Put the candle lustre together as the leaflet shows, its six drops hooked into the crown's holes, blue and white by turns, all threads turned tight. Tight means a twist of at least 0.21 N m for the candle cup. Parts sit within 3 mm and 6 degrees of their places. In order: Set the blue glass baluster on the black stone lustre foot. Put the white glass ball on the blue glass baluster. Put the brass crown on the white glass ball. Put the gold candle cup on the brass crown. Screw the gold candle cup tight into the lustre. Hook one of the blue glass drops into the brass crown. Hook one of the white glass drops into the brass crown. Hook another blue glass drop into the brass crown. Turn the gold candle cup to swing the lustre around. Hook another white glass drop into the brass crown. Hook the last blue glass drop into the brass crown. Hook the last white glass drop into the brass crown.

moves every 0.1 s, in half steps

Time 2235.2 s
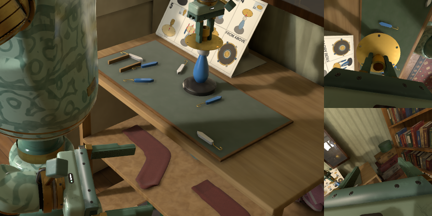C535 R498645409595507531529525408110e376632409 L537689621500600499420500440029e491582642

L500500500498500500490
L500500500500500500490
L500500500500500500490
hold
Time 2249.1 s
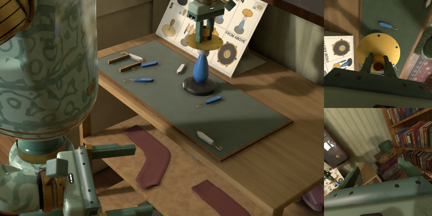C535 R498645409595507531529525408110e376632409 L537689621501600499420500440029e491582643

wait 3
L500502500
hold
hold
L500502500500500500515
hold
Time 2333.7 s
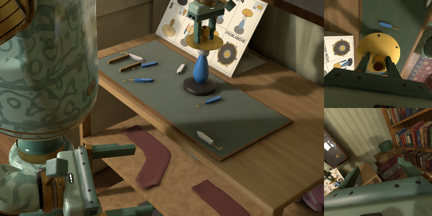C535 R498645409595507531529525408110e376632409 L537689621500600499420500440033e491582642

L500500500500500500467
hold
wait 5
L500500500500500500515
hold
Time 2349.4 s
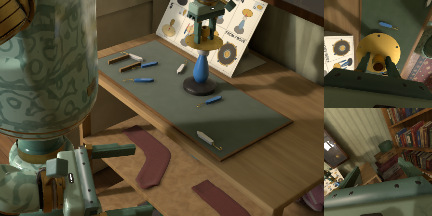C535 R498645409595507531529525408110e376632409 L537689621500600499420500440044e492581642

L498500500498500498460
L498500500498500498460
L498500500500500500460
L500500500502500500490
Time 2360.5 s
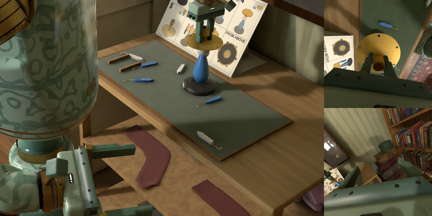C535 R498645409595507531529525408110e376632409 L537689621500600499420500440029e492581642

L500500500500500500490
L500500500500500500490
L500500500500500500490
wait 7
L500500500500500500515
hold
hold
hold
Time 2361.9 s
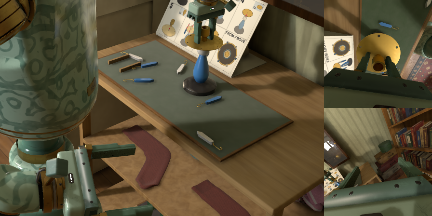C535 R498645409595507531529525408110e376632409 L537689621500600499420500440044e492581642

L498500502500500500460
L498500502500500500460
L500500500500500500467
hold
hold
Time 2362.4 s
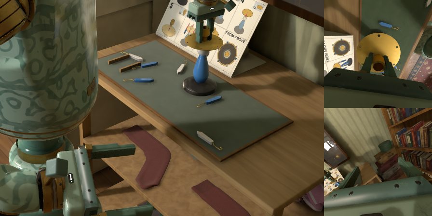C535 R498645409595507531529525408110e376632409 L537689621500600499420500440029e492581642

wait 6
L500500500500500500515
hold
hold
hold
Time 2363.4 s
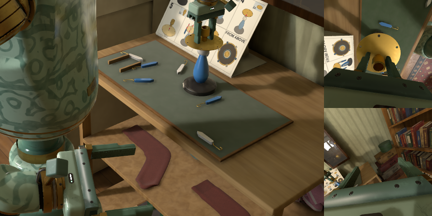C535 R498645409595507531529525408110e376632409 L537689621500600499420500440044e492581642

L500500500500500500460
L500500500500500500460
L498500500498500500470
hold
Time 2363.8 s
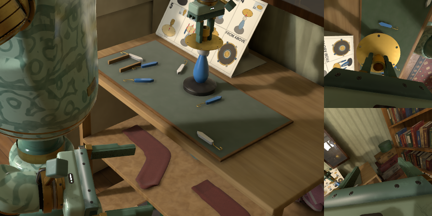C535 R498645409595507531529525408110e376632409 L537689621500600499420499440029e491582642

L500500500500500500500
hold
hold
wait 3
L500500500500500500515
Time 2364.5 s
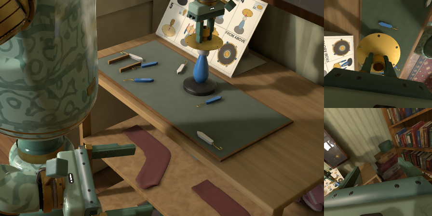C535 R498645409595507531529525408110e376632409 L537689621500600499420500440029e491582642

hold
hold
hold
L498500500500500500460
L498500500500500500460
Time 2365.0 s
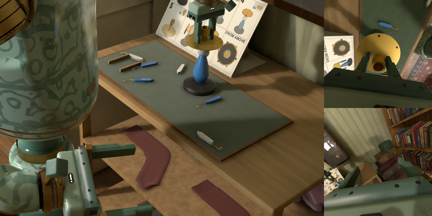C535 R498645409595507531529525408110e376632409 L537689621500600499420500440042e492581642

L500500500500500500460
L500500500500500500490
L500500500500500500490
L500500500500500500490
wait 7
L500500500500500500515
hold
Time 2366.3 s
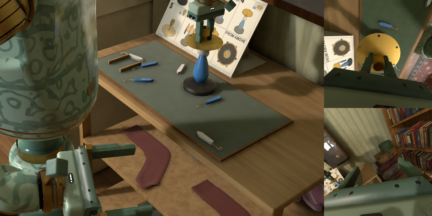C535 R498645409595507531529525408110e376632409 L537689621500600499420500440029e492581642

hold
hold
L498500500500500500460
L498500500500500500460
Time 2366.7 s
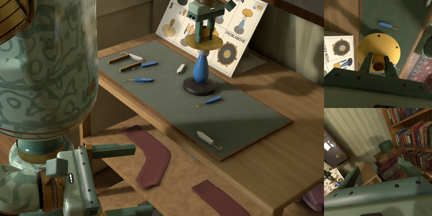C535 R498645409595507531529525408110e376632409 L537689621500600499420500440029e492581642

L500500500500500500467
hold
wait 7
L500500500500500500515
hold
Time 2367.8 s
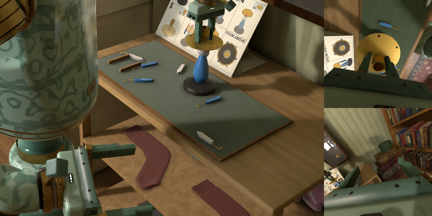C535 R498645409595507531529525408110e376632409 L537689621500600499420500440044e492581642

hold
hold
L498500500500500500460
L498500500500500500460
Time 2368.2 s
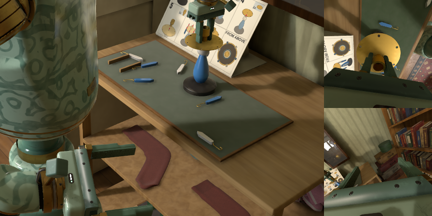C535 R498645409595507531529525408110e376632409 L537689621500600499420500440029e492581642

L500500500500500500471
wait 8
L500500500500500500515
hold
hold
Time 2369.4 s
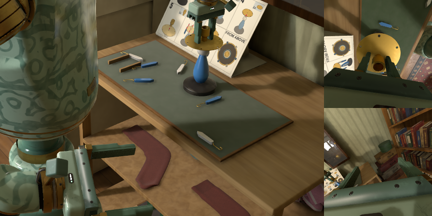C535 R498645409595507531529525408110e376632409 L537689621500600499420500440044e492581642

hold
L498500500500500500460
L498500500500500500460
L500500500498500500467
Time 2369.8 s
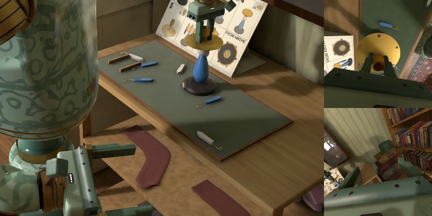C535 R498645409595507531529525408110e376632409 L537689621500600499420500440029e492581642

hold
hold
L500500500500500500500
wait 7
L500500500500500500515
hold
hold
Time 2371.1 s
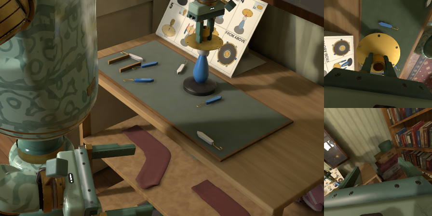C535 R498645409595507531529525408110e376632409 L537689621500600499420500440029e492581642

hold
hold
hold
L498500502500500500460
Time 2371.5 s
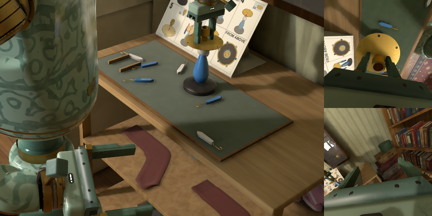C535 R498645409595507531529525408110e376632409 L537689621500600499420500440039e492581642

L498500502500500500460
L500500500500500500471
hold
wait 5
L500500500500500500515
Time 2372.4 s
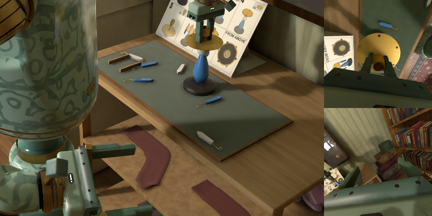C535 R498645409595507531529525408110e376632409 L537689621500600499420500440029e492581642

hold
hold
hold
L498500500500500500460
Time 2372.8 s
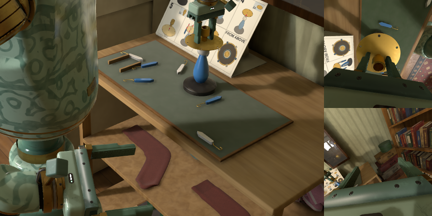C535 R498645409595507531529525408110e376632409 L537689621500600499420500440044e492581642

L498500500500500500460
L500500500500500500460
L500500500500500500490
L500500500500500500490
L500500500500500500490
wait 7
L500500500500500500515
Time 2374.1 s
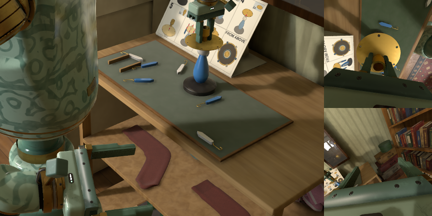C535 R498645409595507531529525408110e376632409 L537689621500600499420500440029e492581642

hold
hold
hold
L500500500500500500460
L500500500500500500460
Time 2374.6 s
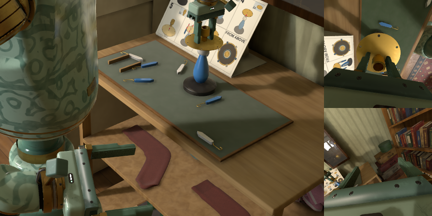C535 R498645409595507531529525408110e376632409 L537689621500600499420500440032e492581642

L500500500500500500468
hold
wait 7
L500500500500500500515
hold
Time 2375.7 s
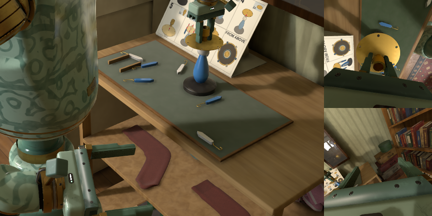C535 R498645409595507531529525408110e376632409 L537689621500600499420500440043e492581642

hold
hold
L498500500500500500460
L498500500500500500460
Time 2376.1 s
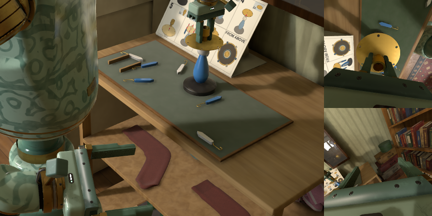C535 R498645409595507531529525408110e376632409 L537689621500600499420500440029e492581642

L500500500498500500471
hold
hold
L500500500500500500500
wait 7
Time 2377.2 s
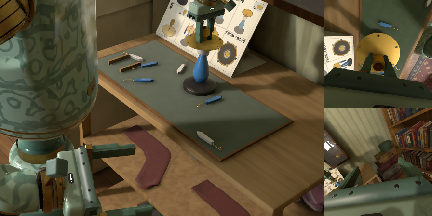C535 R498645409595507531529525408110e376632409 L537689621500600499420500440029e492581642

L498500502500500500515
hold
hold
L500500500
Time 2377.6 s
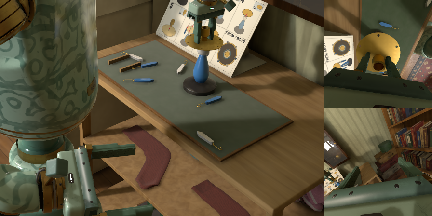C535 R498645409595507531529525408110e376632409 L537689622500600499420500440044e491581642

L500500500500500500460
L500500500500500500460
L500500500500500500471
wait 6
L500502500
hold
hold
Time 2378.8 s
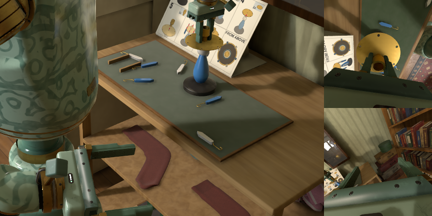C535 R498645409595507531529525408110e376632409 L537689622500600499420500440029e491581642

L500502500500500500515
hold
L500500500
hold
hold
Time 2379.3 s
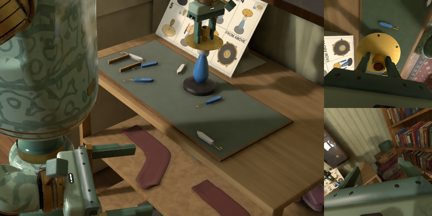C535 R498645409595507531529525408110e376632409 L537689621500600499420500440044e492581642

L500500500500500500460
L500500500500500500460
L500500500500500500467
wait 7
L500502500
hold
hold
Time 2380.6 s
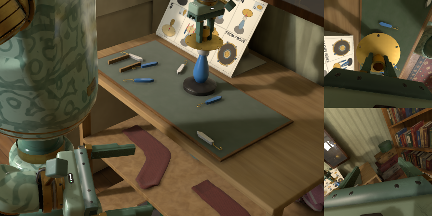C535 R498645409595507531529525408110e376632409 L537689621500600499420500440029e492581642

L500502500500500500515
L500500500
hold
hold
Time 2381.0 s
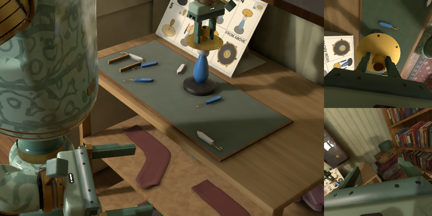C535 R498645409595507531529525408110e376632409 L537689621500600499420500440044e492581642

L498500500500500500460
L498500500500500500460
L500500500500500500470
Le493510507
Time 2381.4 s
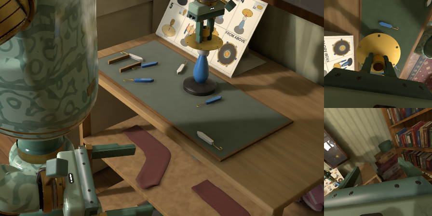C535 R498645409595507531529525408110e376632409 L537689621500600499420500440029e492581642

hold
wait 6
L500502500
hold
hold
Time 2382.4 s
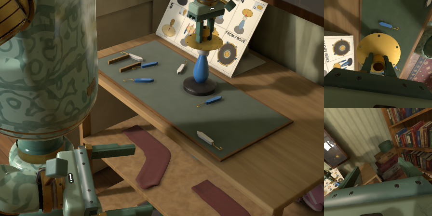C535 R498645409595507531529525408110e376632409 L537689621500600499420500440029e491583643

L500502500498500500515
hold
hold
L498500500
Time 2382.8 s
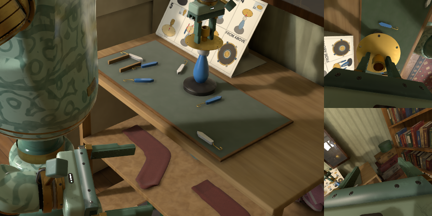C535 R498645409595507531529525408110e376632409 L537689621500600499420499440044e490583643

L498500500500500500460
L500500500500500500460
L500500500500500500468
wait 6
L500502500
hold
hold
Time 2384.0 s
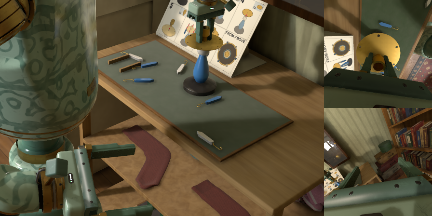C535 R498645409595507531529525408110e376632409 L537689621500600499420500440029e490583643

L500502500500500500515
L500500500
hold
hold
L498500500500500500460
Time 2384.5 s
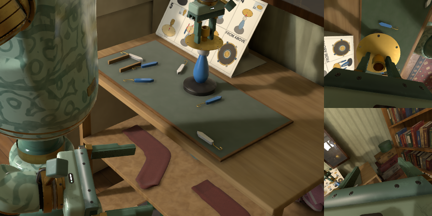C535 R498645409595507531529525408110e376632409 L537689621500600499420500440044e491583643

L498500500500500500460
L500500500500500500460
L500500500500500500490
L500500500500500500490
L500500500500500500490
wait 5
L500502500
hold
hold
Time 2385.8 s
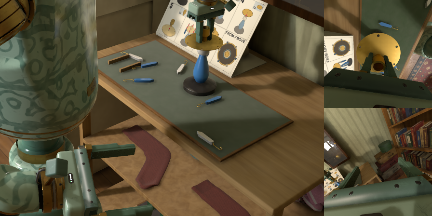C535 R498645409595507531529525408110e376632409 L537689621500600499420500440029e491583643

L500502500500500500515
hold
L498500500
hold
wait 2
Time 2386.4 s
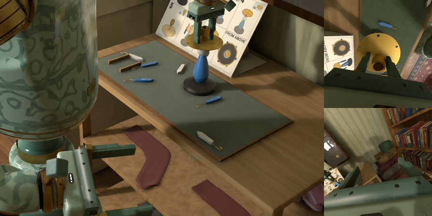C535 R498645409595507531529525408110e376632409 L537689621500600499420500440044e490583643

L500500500500500500460
L500500500500500500460
L500500500500500500471
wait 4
L500502500
hold
hold
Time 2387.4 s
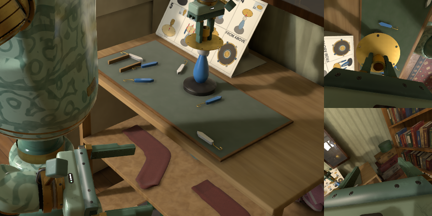C535 R498645409595507531529525408110e376632409 L537689621500600499420500440029e491583643

L500502500500500500515
hold
hold
L500500502
L500500502500500500460
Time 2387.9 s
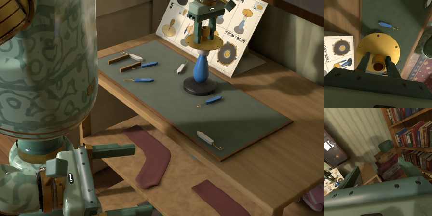C535 R498645409595507531529525408110e376632409 L537689621500600499420500440044e491583643

L500500500500500500460
L498500500500500500468
hold
hold
hold
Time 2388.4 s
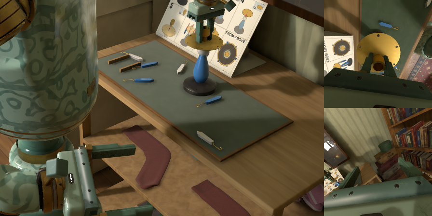C535 R498645409595507531529525408110e376632409 L537689621500600499420500440029e491583643

L500500500500500500515
hold
hold
hold
L500496500
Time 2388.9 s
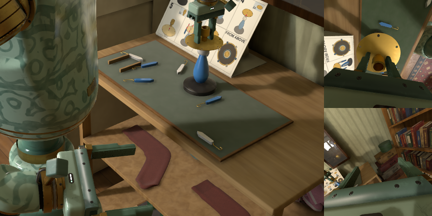C535 R498645409595507531529525408110e376632409 L537689621500600499420500440044e491583643

L500490500
L500480498
L500474498
L502474498e496478497
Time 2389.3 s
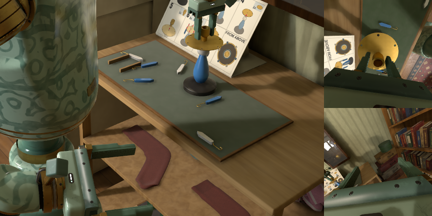C535 R498645409595507531529525408110e376632409 L537685621500600499420500440044e489581643

L502480498e503478492
L502486500e505482491
L500494500e501490496
hold
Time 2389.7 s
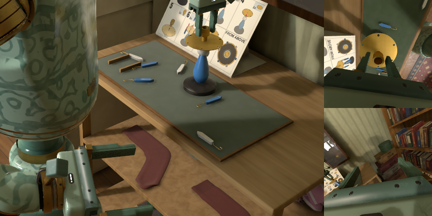C535 R498645409595507531529525408110e376632409 L537683621500600499420500440044e490577642

hold
L500498500500500500460
L500498500500500500460
L500500500500500500465
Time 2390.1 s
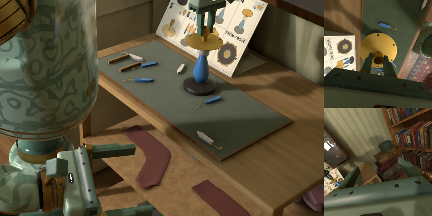C535 R498645409595507531529525408110e376632409 L537683621500600499420500440029e490577642

hold
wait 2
L500500500500528500500
L500500500500560500500
L500500500500588500500
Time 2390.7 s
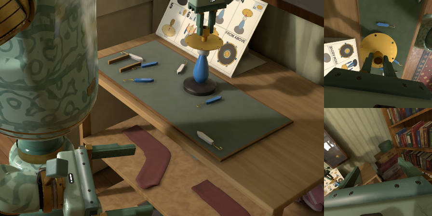C535 R498645409595507531529525408110e376632409 L537683621500600499409500458029e488579643

L500500500500606500500
L500500500500616498500
L500500500500620498500
L500500500500620498500
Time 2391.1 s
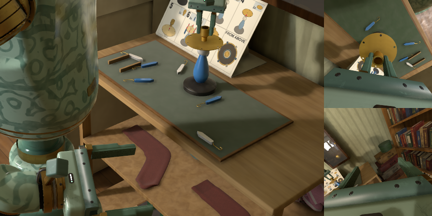C535 R498645409595507531529525408110e376632409 L538683621500600499407500536029e485585647

L500500500500620498500e482532514
L500500498500618498500
L500500498500618498500
L500500498500620498500
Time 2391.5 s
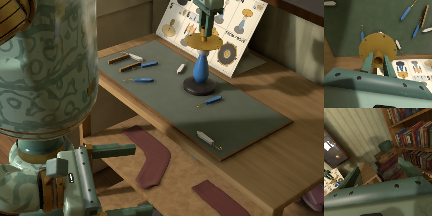C535 R498645409595507531529525408110e376632409 L538683621500600499467501594029e482590649

L500502498500618498500
L498502500500620498500
L498502500498620498500
L500502500498620498500
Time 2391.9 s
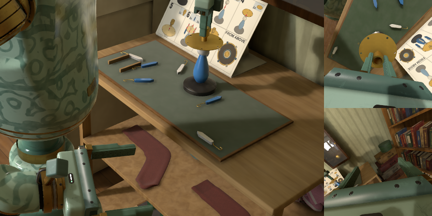C535 R498645409595507531529525408110e376632409 L538683621500600500550501586029e481592649

L500502498498618498500
L500502498498618498500
L500502500498618498500e489516508
L500502500498618498500
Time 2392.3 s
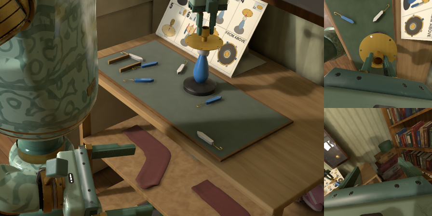C535 R498645409595507531529525408110e376633409 L538683621500600499598500518029e481594650

L500502500500618498500
L500502500500618498500
L500502500500620498500
L500502498498620498500
